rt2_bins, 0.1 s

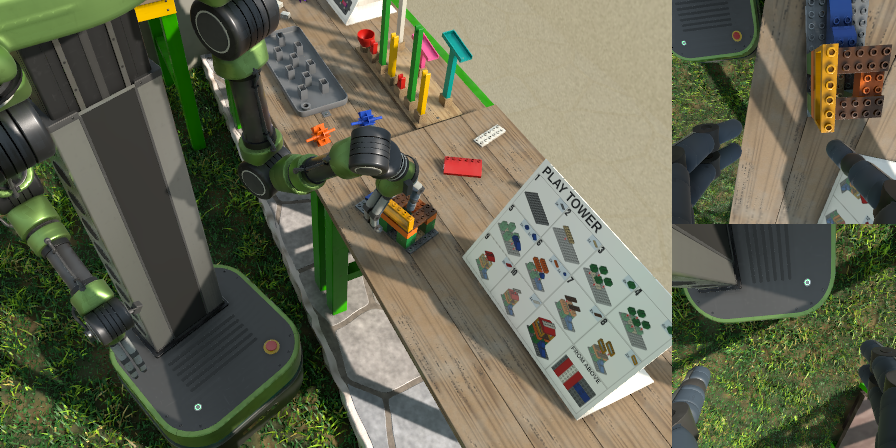R 71 -221 615, 0 0 -100, 100 0 0, 126, tips 0 -75 146, 12 74 147, -12 74 147. L 389 339 919, 0 0 -100, 21 98 0, 74, tips 0 46 145, 12 -44 146, -12 -45 146. Base. Camera 905 -326 1942, -45 43 -79, 69 72 0

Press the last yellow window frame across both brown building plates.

0 128 128 128 128 128 128 0 128 128 128 128 128 128 128 128 128 128 129 128 128 128 128 106 128 128 128 128 128 128 128 128 128 126 134 123
